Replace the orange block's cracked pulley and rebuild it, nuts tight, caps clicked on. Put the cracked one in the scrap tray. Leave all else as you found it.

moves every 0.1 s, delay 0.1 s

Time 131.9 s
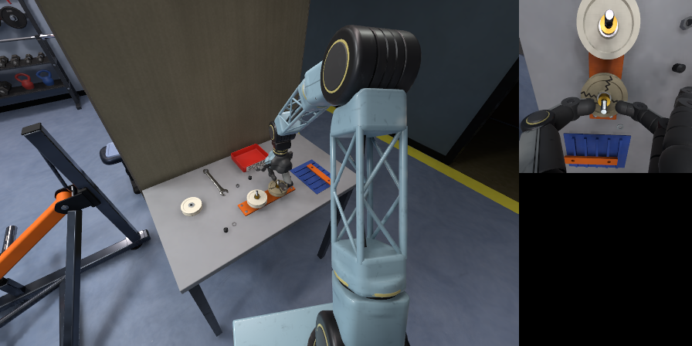C543 R521683427500600500444500583030t500472658i530623659m500526660r470624657e545533346

R500503500
hold
R500500500t500504500i500502498m500497500
Rt500505500m500495500
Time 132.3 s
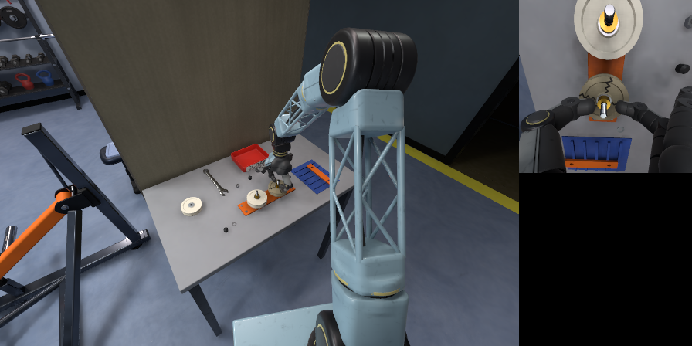C543 R521684427500600500444500583030t500472658i530622659m500526660r470624657e545534348

hold
Rt500504500m500495500
Rt500503500m500495500
Rt500503500m500495500
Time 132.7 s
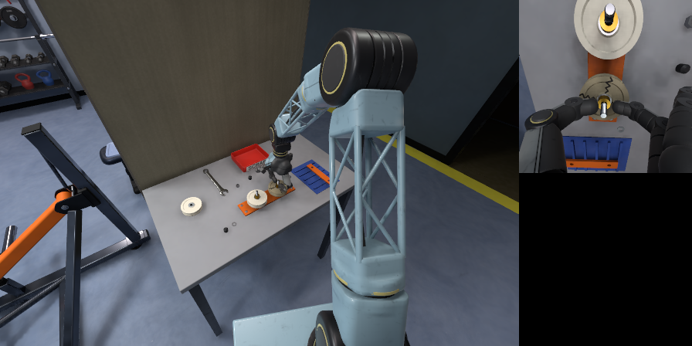C543 R521684427500600500444500583020t500477658i530622660m500520660r470624657e545534348

Rt500503499m500495500
Rt500499499m500495500
Rt500500499m500499499
Rt500502498i500501499m500496497r500498502
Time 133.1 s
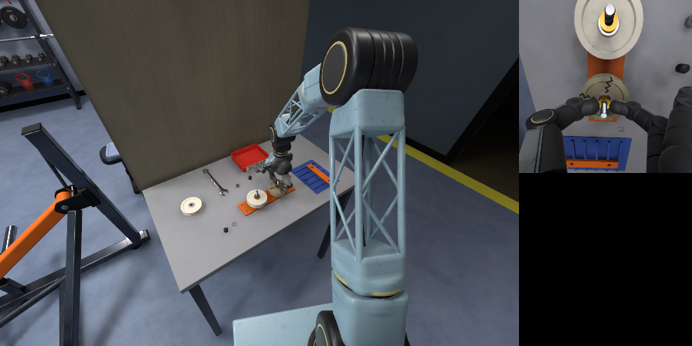C543 R521684427500600500444500583015t500478658i530622660m500516660r470624657e545534348

Rt500504498i500499501r500496503
Ri500497502m500496498r500495504
Rt500505498i500496503m500495498r500494505
Ri500496503m500494497r500495504
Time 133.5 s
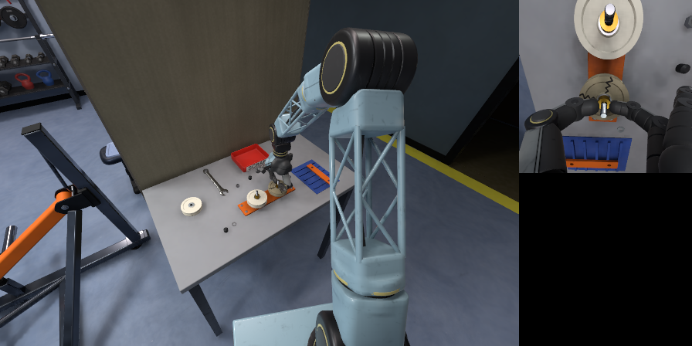C543 R521684427500600500444500583014t500478658i530620662m500516659r470621660e545534348

Rt500505498i500492506m500493497r500494505
R500495500t500506498i500492506m500492497r500492505
R500486500t500506497i500492505m500491496r500492505
R500478500t500507497i500494504m500490495r500492505
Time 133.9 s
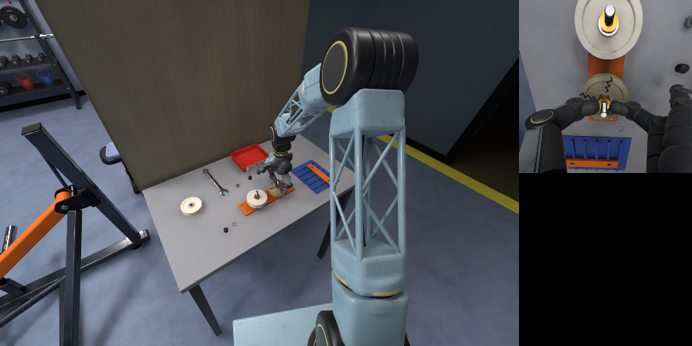C543 R521683427500600500444500583014t500479658i530611668m500516660r470612666e545534347

R500475500i500494503r500493504
R501474499499502500500i500493504r500494504
R501473498500505500500r500494504
R503480493500514500500i500494503r500495503
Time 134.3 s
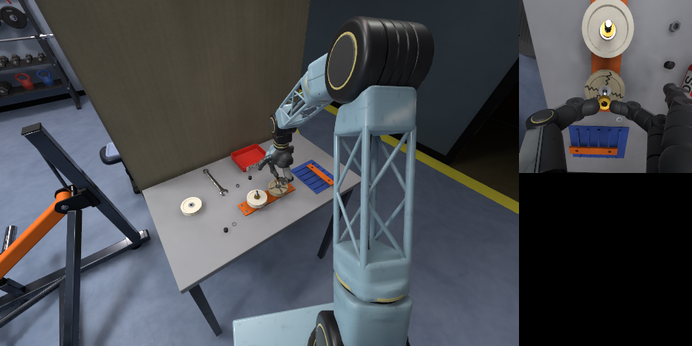C543 R521673426500600500445500584014t500479658i530603672m500516660r470604671e546530342

R506495485501527501500i500495502r500493504
R509509481501536501500i500496502m500489495r500493504
R510514479502539500500i500496502r500494503
R509515479502539499500
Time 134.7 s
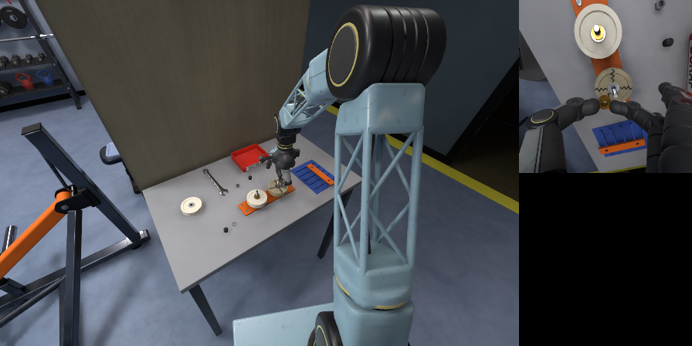C543 R524672421499600502482498598014t500479658i530598675m500516660r470597675e543526336

R509516479502539499500
R510516479502539499500
R510515479502539499500
R509516479502539499500
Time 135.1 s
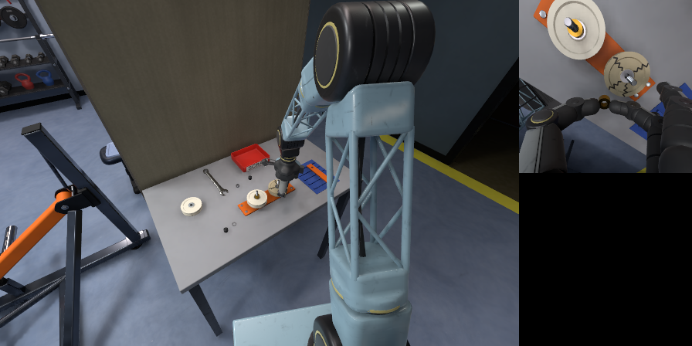C543 R528679412502600504537495593014t500479658i530595676m500516660r470595676e537524333

R509517479501539499500
R508521482501534499500
R505525488501524498500
R503526493500513499500
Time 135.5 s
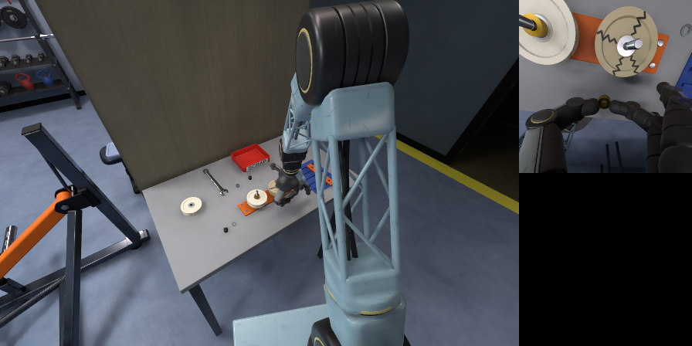C543 R532686404505600505578493562013t500479658i530595676m500515660r470595676e530524332

R501522497500505499500
R501514499
hold
hold
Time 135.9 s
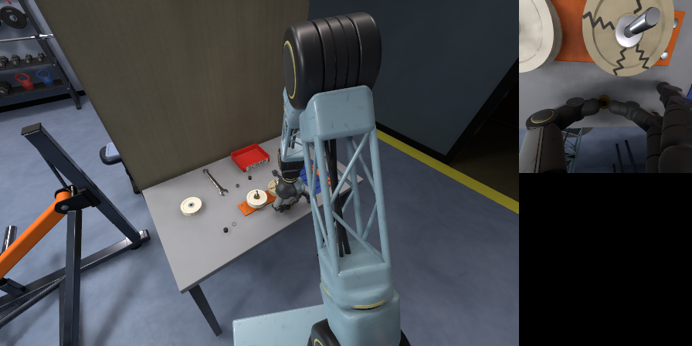C543 R532694403507600504582492556013t500479658i530595676m500515660r470595676e526529337

hold
R500500500t500506497m500492496
Rt500502499m500497499
Rt500499500m500501500
hold
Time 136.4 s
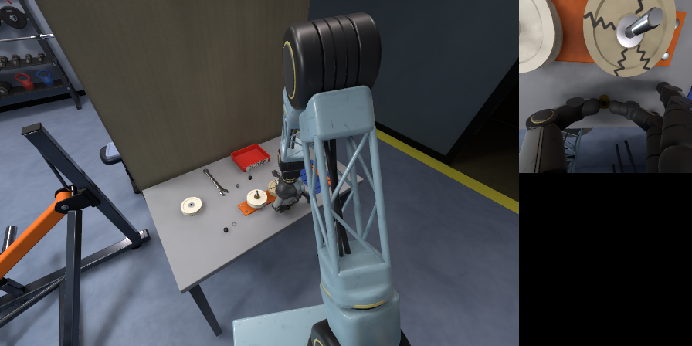C543 R532694403507600505582492556013t500479658i530595676m500515660r470595676e526529337

Rt500498500
Rt500497500i500507497m500504500r500507497
Rt500495500i500517491m500507500r500518490
Rt500493500i500521487m500509500r500520489
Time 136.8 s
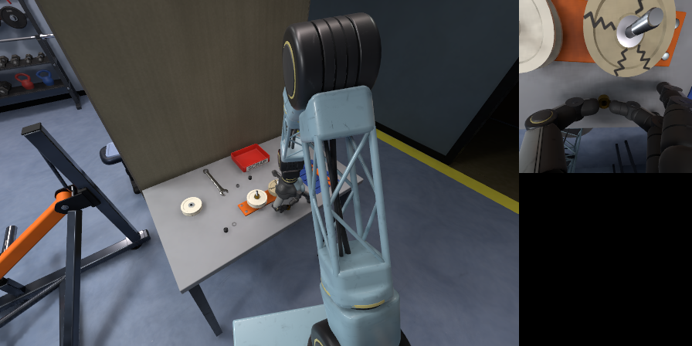C543 R532694403507600505582492556015t500477658i530596676m500516660r470596676e526529337

Rt500495500i500518488m500507500r500518488
Rt500498500i500513490r500514490
Ri500509492r500509492
Rr500506495
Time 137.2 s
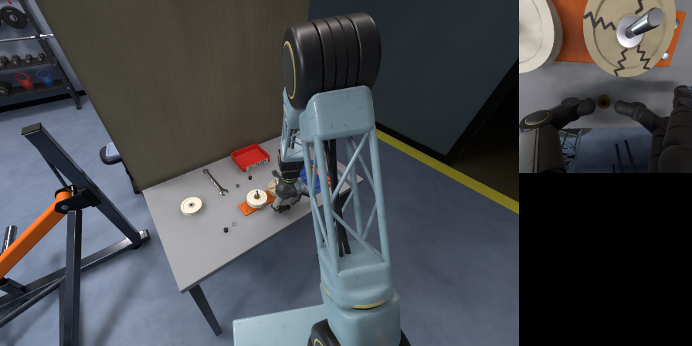C543 R532694403507600505582492556029t500472658i530619662m500525660r470618663e526529337

Ri500503497r500503497
Ri500505496
Ri500505496r500501499
Ri500505496
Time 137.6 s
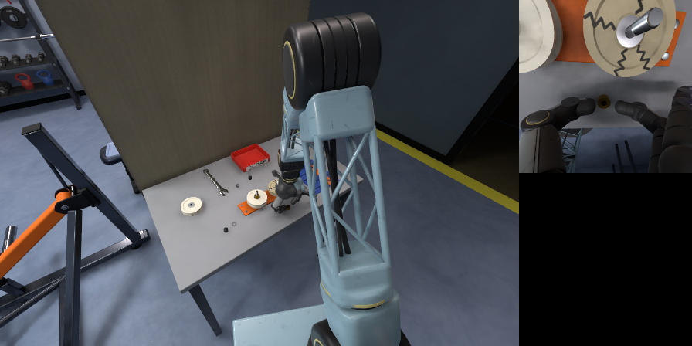C543 R532694403507600505582492556030t500472658i530621661m500525660r470624658e526529337

Ri500501499
R500499500t500499500m500502500
R500491500t500495500m500505500
R500480500t500492500m500508500
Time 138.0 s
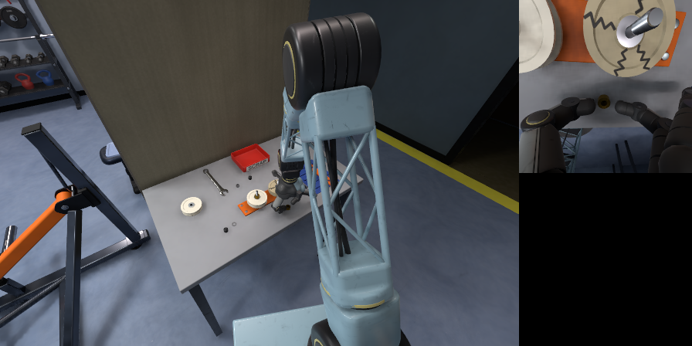C543 R532694403507600504582492556030t500472658i530624657m500525660r470624657e526529337

R500466501500498501500t500489504m500510504
R498459504499493501500t500488509m500512509
R496461510499482501500t500488513m500512514
R493468515499471501500t500489514m500512514
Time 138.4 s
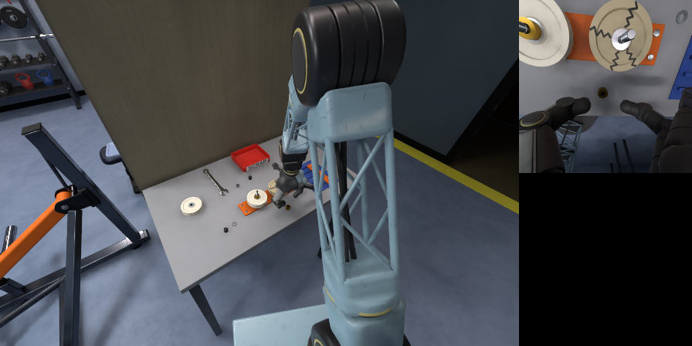C543 R532682404506600505580493560051t500462662i530624657m500536664r470624657e529523329

R493478519498464501500t500490510m500510509
R492486519498463501500t500490505m500510504
R491492520498463501500t500489501m500510501
R491494520498463501500t500489500m500511500
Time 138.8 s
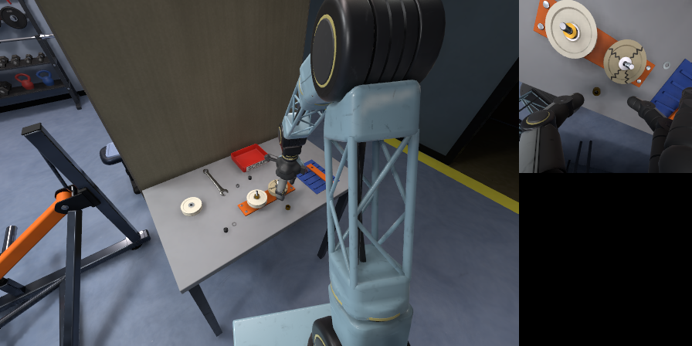C543 R529672411502600505545495589079t500449676i530624657m500551678r470624657e535521327

R492496520498463501500t500490500m500509500
R492497519498463501500
R492496519498463501500
R491496519499463500500
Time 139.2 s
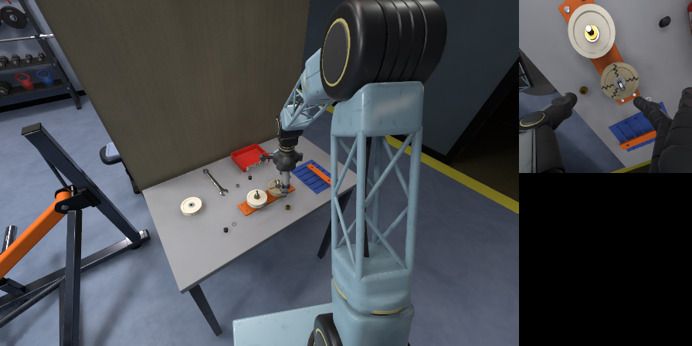C543 R525670418500600503499497600100t500437676i530624657m500561678r470624657e540524333

R492497518499467500500
R493498514499473500500
R497499508499484500500
R499499503500494500500
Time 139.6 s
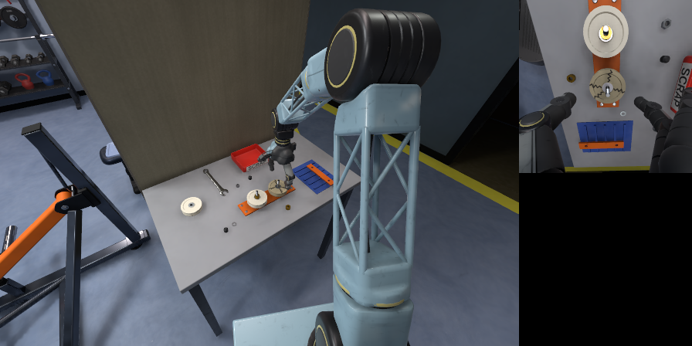C543 R522669426500600500448500585103t500436676i530624657m500562678r470624657e544527338

hold
hold
hold
hold
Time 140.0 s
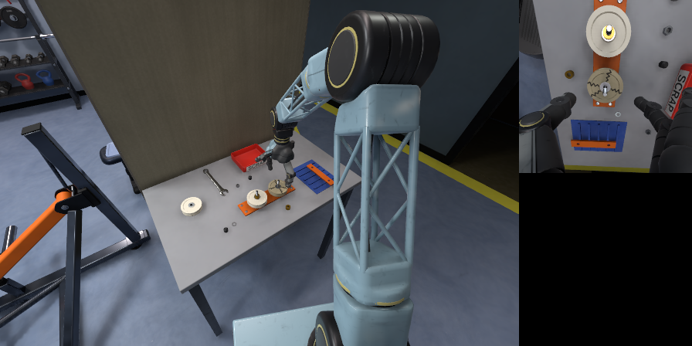C543 R521668426500600500443500582103t500436676i530624657m500562678r470624657e544528339

hold
R500507500
R500514500
R500519500e503508510
R500518500
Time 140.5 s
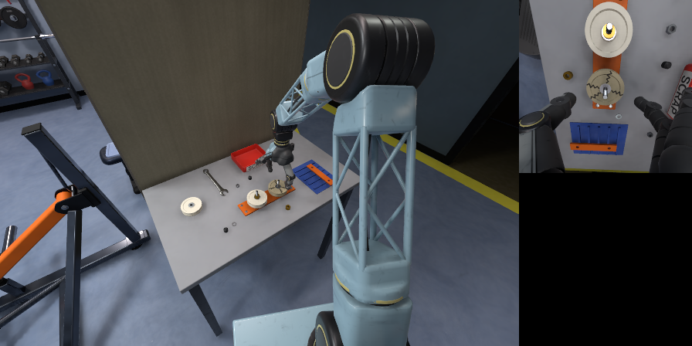C543 R521672426500600500444500583103t500436676i530624657m500562678r470624657e544529340

R500518500
R500518501
R500518500
R501518500
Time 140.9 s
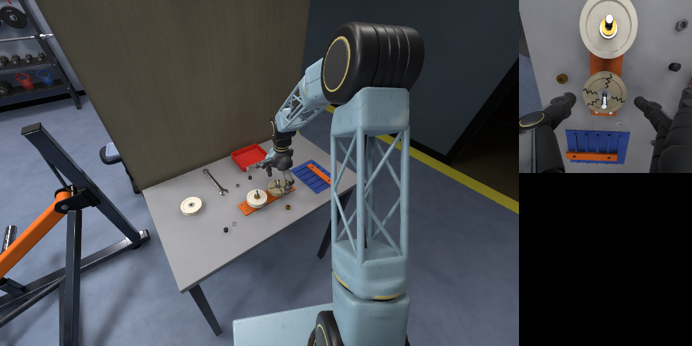C543 R521680427500600500444500583103t500436676i530624657m500562678r470624657e545532345

R500518500
R500516500
R500510500
hold
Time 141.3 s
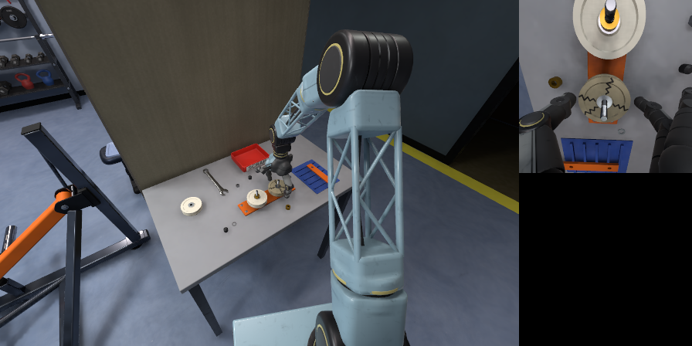C543 R521687427500600500444500583103t500436676i530624657m500562678r470624657e544535349

hold
Rt500503500m500498500
Rt500507500m500495500
Rt500506500
Rt500503500m500495500
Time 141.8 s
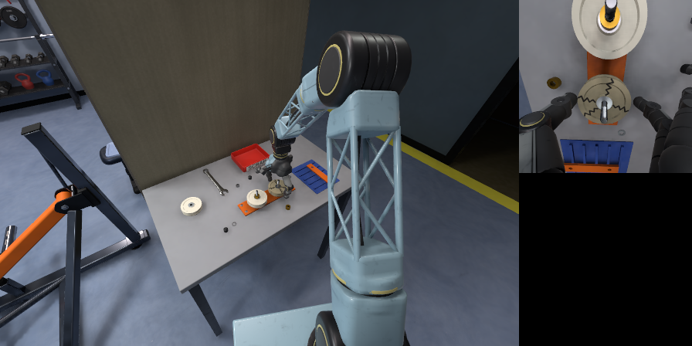C543 R521687427500600500444500583097t500439676i530624657m500560678r470624657e544535349

Rm500495500
Rt500501500m500495500
Rt500502499m500495500
Rt500503499m500495500
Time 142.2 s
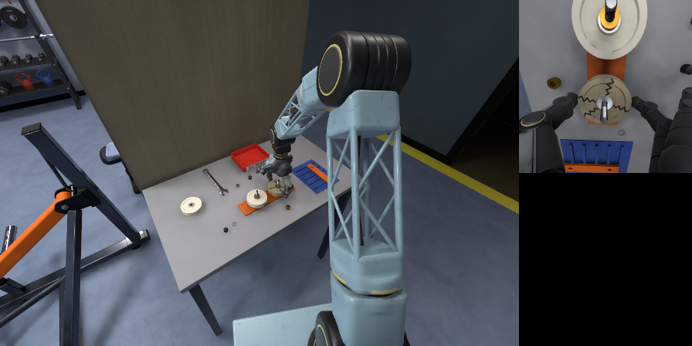C543 R521687427500600500444500583090t500441676i530624657m500554678r470624657e544535349

Rt500503500m500495500
Rm500494500
Rt500510500i500496503m500483498r500495505
Rt500518499i500493506m500472496r500493506
Rt500521498i500493506m500470494r500493506
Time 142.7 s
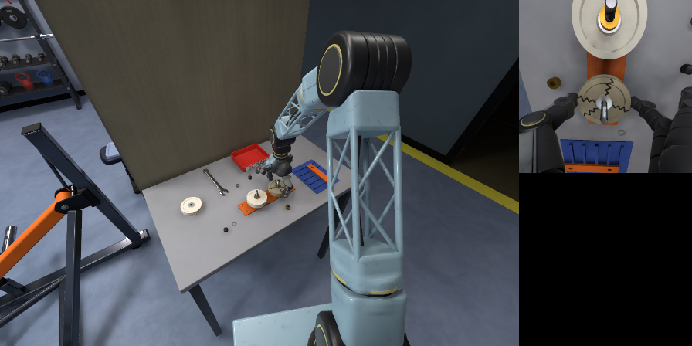C543 R521687427500600500444500583085t500442676i530622659m500551678r470623659e544535349

Rt500523498i500492506m500468494r500492506
Ri500492506r500492506
Ri500492506r500492506
Ri500492505r500492505
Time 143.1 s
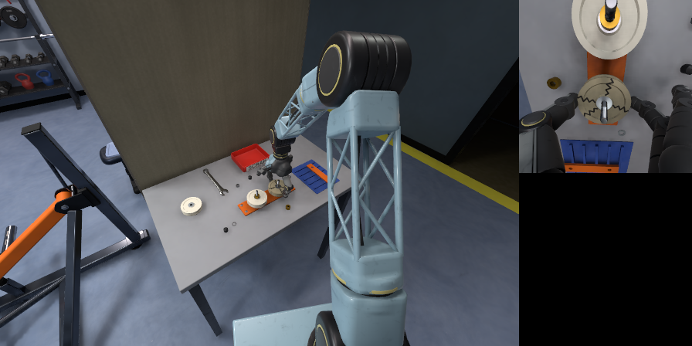C543 R521687427500600500444500583084t500443676i530613666m500550678r470613666e544535349

R500498500i500492505r500492505
R500490500i500493504r500492505
R500481500i500493504r500492504
R500475500
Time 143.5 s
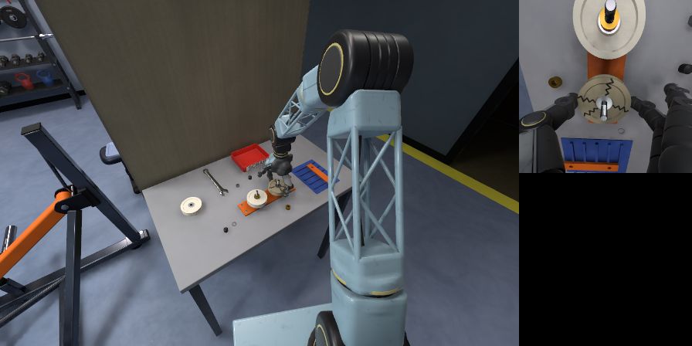C543 R521685427500600500444500583084t500443676i530604672m500550678r470604672e544535348

R500474500
R500474500i500497501r500495502
R500474500
R500473501500499500500i500497501
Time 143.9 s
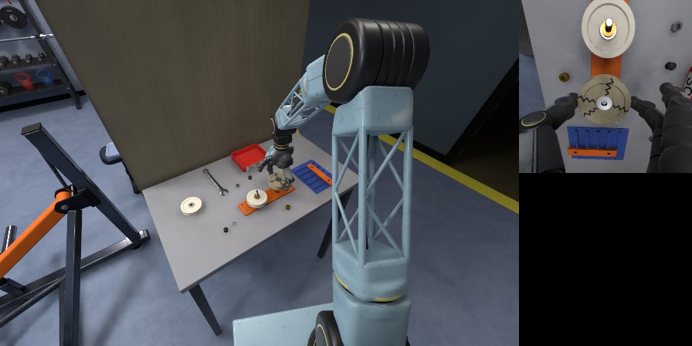C543 R521674427500600500444500583083t500443676i530599675m500550678r470597675e545530343

R498474505500496500500i500496501
R489483520500485500500
R479495537500473500500
R473506549499464500500
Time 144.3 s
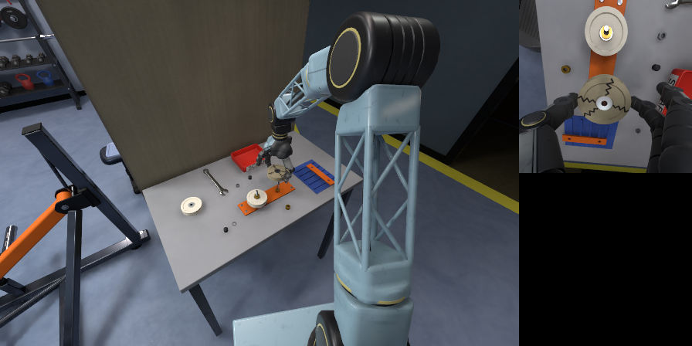C543 R518665432500600500432500574083t500444676i530594676m500550678r470595676e545528341

R472509551500462500500
R472510551500461500500
R471511551501461501500
R470512551501461501500
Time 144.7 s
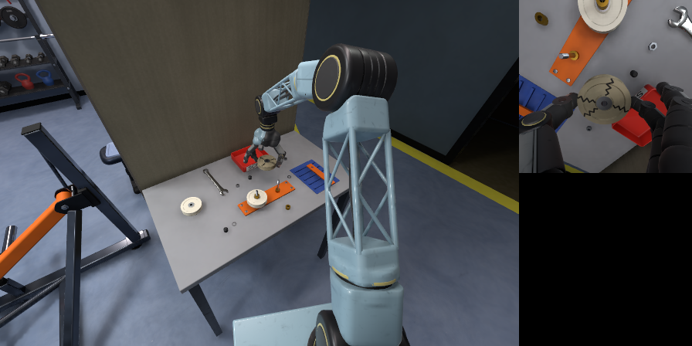C543 R507669452500600499404501528083t500443676i530594676m500550678r470595676e545542357

R471511550501461501500
R472510549501463500500
R473510548501464500500
R476509542501468501500
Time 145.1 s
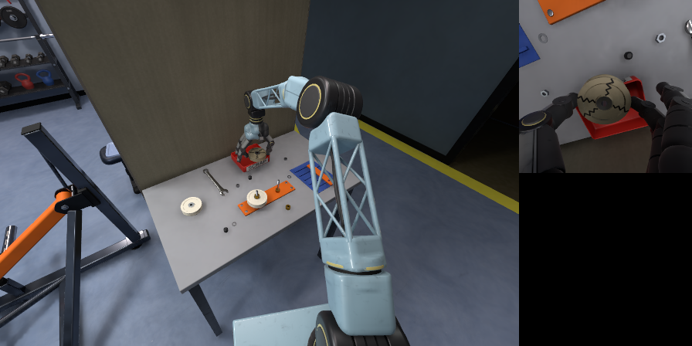C543 R495673473500600499403500474083t500443676i530594676m500550678r470595676e542563373

R479508535501473501500
R488504522502483500500
R494501509
hold
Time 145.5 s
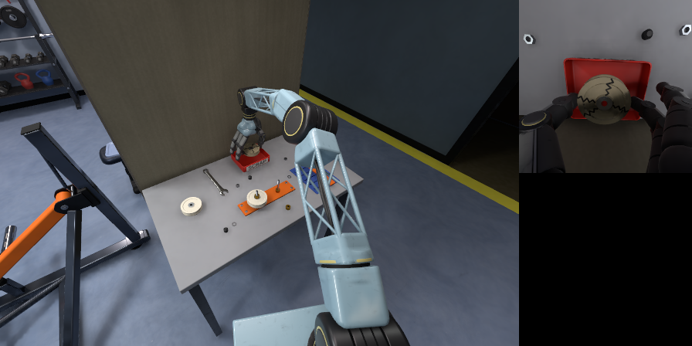C543 R488676485500600499417500444083t500443676i530594676m500550678r470595676e535582382

hold
hold
hold
hold
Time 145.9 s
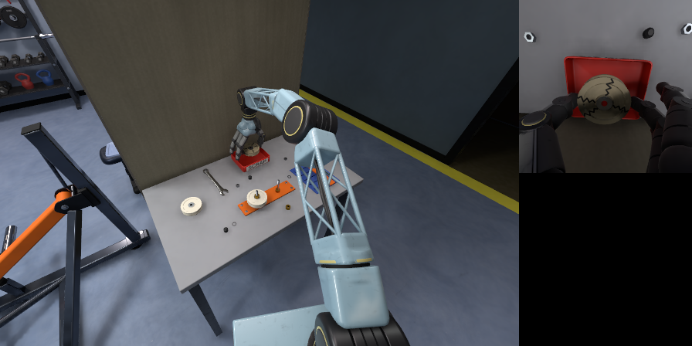C543 R488676485500600500417500444083t500443676i530594676m500550678r470595676e535582382

hold
R500510500500499500500
R500520499
R500527499
R500525499
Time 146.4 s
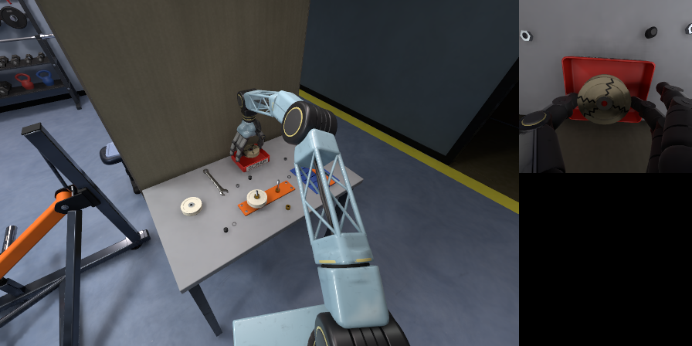C543 R488680485500600500417500444083t500443676i530594676m500550678r470595676e535583383

R500521499
R500517500
R500509500
R500503500
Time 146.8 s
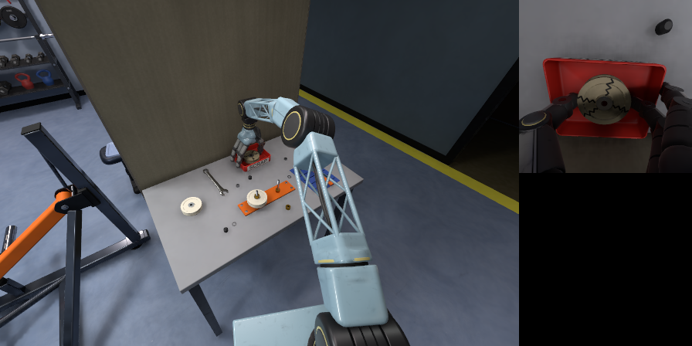C543 R488689485500600500417500444083t500443676i530595676m500550678r470595676e535587384

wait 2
Rt500517499m500476497
Rt500506500m500492500
Rt500499500m500501500
hold
Rt500499500
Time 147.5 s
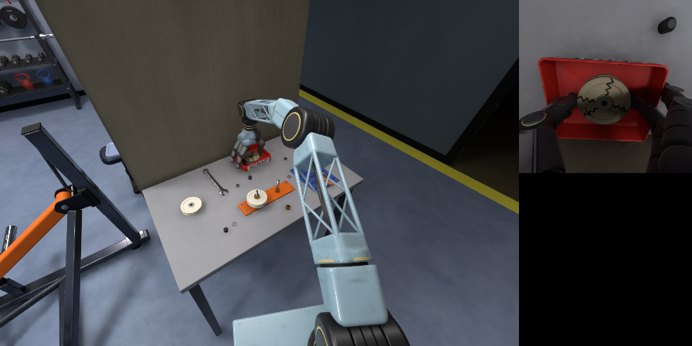C543 R488690485500600500417500444086t500442676i530595676m500551678r470595676e535587385

Rm500501500
Rt500499500i500502499r500502499
hold
Ri500502499m500502499r500502499
Rt500497501m500504500
hold
Rt500499501m500504500
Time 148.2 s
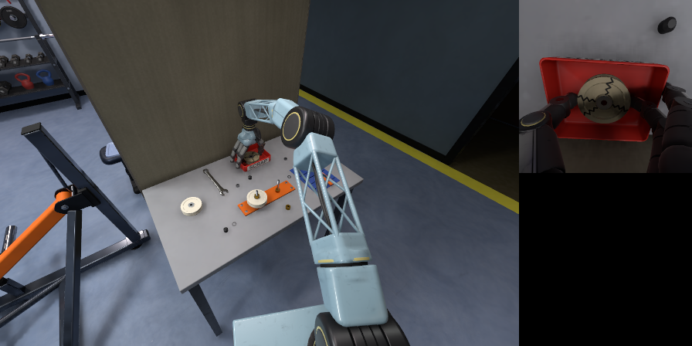C543 R488690485500600500417500444090t500440676i530597674m500553678r470598675e535587385

Rt500501500i500499500r500499500
Rt500503499r500499501
Rt500503499i500499501
Rt500503499m500502499
Rt500498500i500504499m500506499r500506497
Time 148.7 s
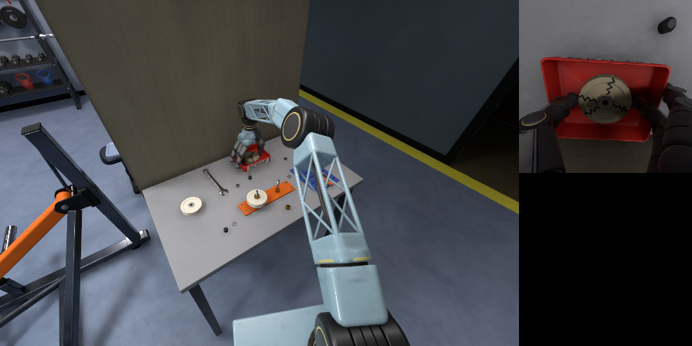C543 R488690485500600500417500444090t500441676i530598674m500555678r470599675e535587385

Rt500494500i500512494m500511499r500515491
Rt500492500i500523486m500515499r500515491
Ri500521486m500514499r500517488
Rt500492499i500515488m500515499r500513490
Rt500492498m500514498r500510492
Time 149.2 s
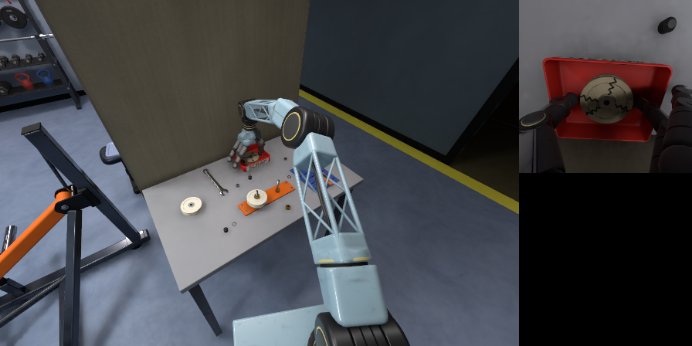C543 R488690485500600500417500444099t500438677i530618663m500560678r470614665e535587385

Rt500492498i500503497m500513498
Rt500491498
R500497500
R500488500t500489498r500501499
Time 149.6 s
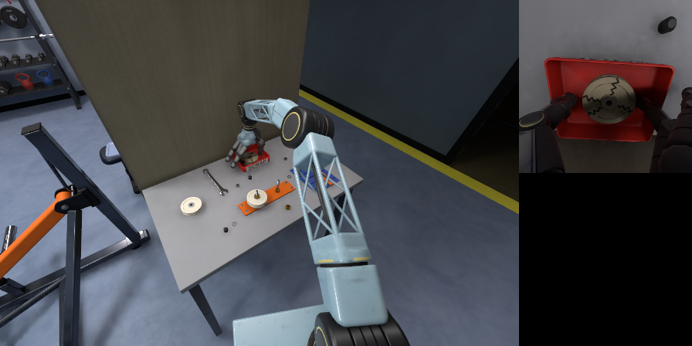C543 R488690485501600500417501444104t500436676i530624657m500563679r470624658e535587385

R500479500t500488498m500513497
R500472500t500489498
R499471498t500497500m500505499
R494471491499505500500t500503500m500498500r500500501
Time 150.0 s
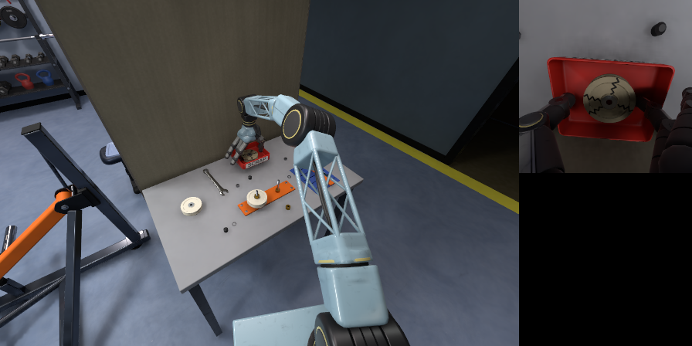C543 R488684485500600500417500444106t500434676i530624657m500564679r470624657e535584383

R486474481499510500500t500510500i500494505m500488500r500494505
R475484468500518500500t500515500i500493506m500478500r500493506
R467497457500524500500t500516500i500492506m500476499r500490508
R463503450500527500500t500494500i500504496m500509499r500507494
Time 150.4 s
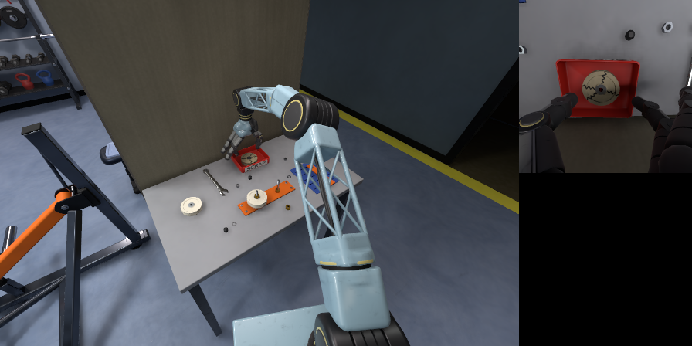C543 R482674478500600500410500456089t500441676i530620660m500554679r470618663e533574378

R462503450500527500500r500512490
R474501465499519500500i500507495
R488500485r500505496
R500501499
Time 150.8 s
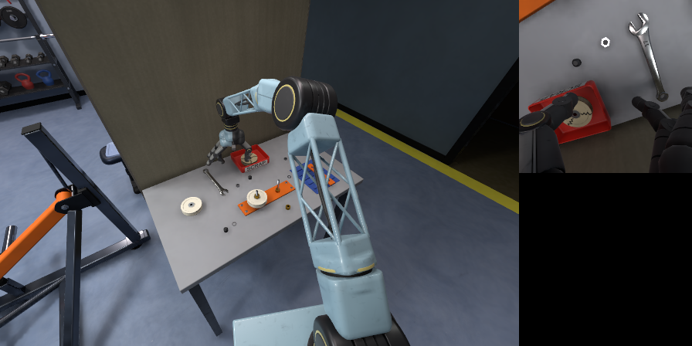C543 R469675460500600501401500487096t500439676i530623658m500558678r470622659e526561370

hold
hold
R490500486500508500500
R479502471500516500500
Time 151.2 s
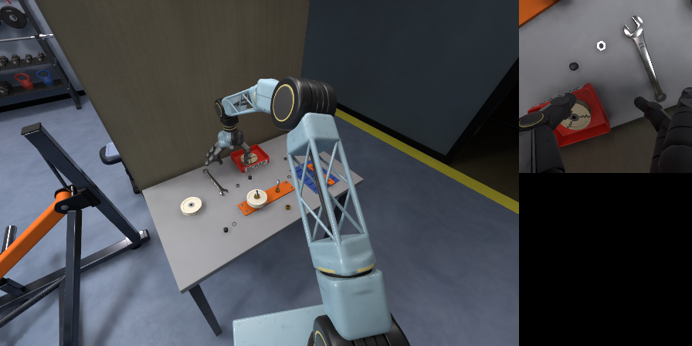C543 R468675458500600500400500490103t500436676i530624657m500562678r470624657e526561370

R467501457500522500500
R463501452500526499500
R462502450500528499500
R461502449500527500500
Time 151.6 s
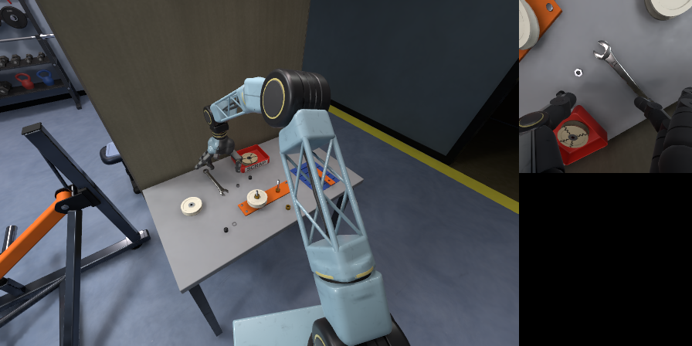C543 R457676443500600500402500519103t500436676i530624658m500562678r470624657e518553362

R461502449500527500500
R462502449500528500500
R461502449500528500500
R462502450500527500500
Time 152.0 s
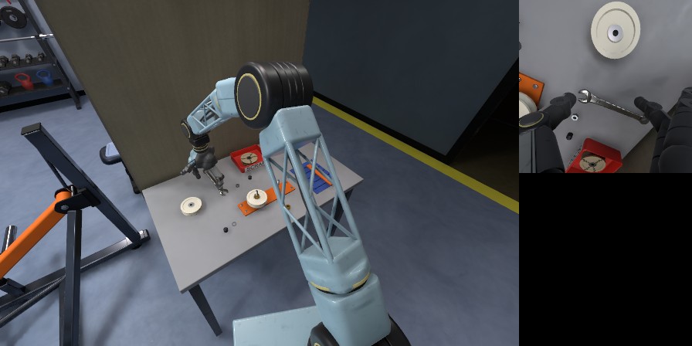C543 R441677422500600500417500556103t500436676i530624658m500562678r470624657e506546350

R467502456500523500500
R473501465500519500500
R485501480499511500500
hold
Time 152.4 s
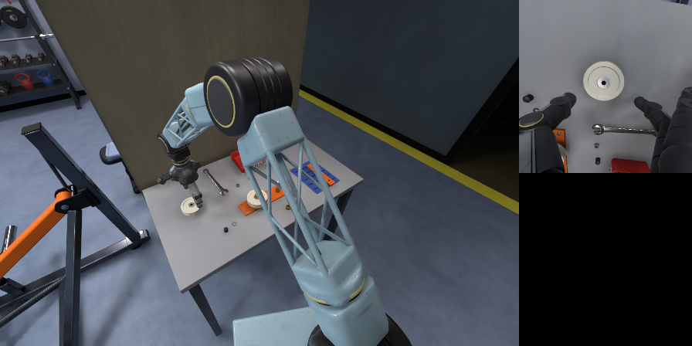C543 R427678404500600501441499580103t500436676i530624658m500562678r470624657e496542340

hold
hold
hold
hold
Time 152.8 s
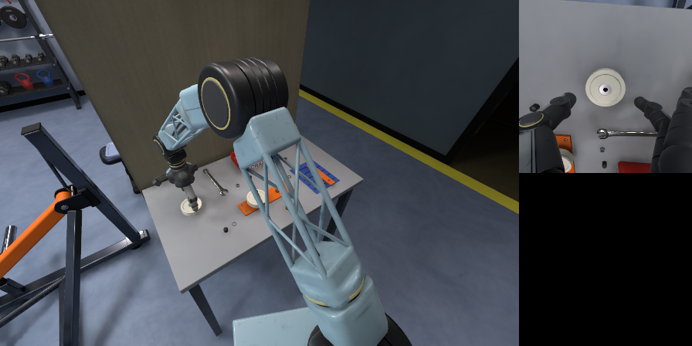C543 R426678402500600500443500582103t500436676i530624658m500562678r470624657e495542339

hold
R500499500
hold
hold
R500499500
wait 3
R499509501
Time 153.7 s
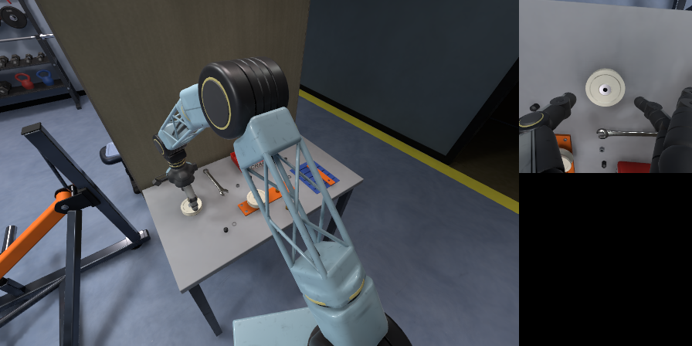C543 R426678402500600500443500582103t500436676i530624658m500562678r470624657e495542339

R499518501
R499523501
R500521500
R500519499
